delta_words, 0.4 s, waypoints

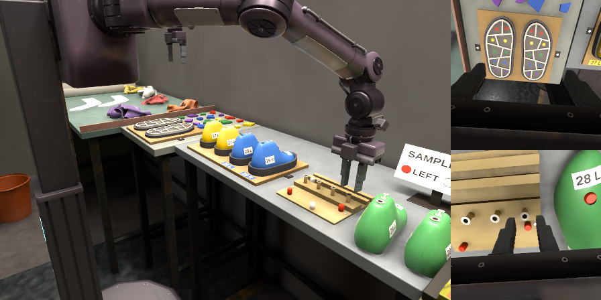R 320 355 698, 0 100 0, 59 0 -80, 28. L -219 102 1426, 0 100 0, 59 0 -81, 110. Base. Camera 430, 0 35 94, 100 0 0

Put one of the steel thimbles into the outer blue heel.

R left 2 down 26 away 2 tipaway 0 L right 0 tipaway 0 B500500500
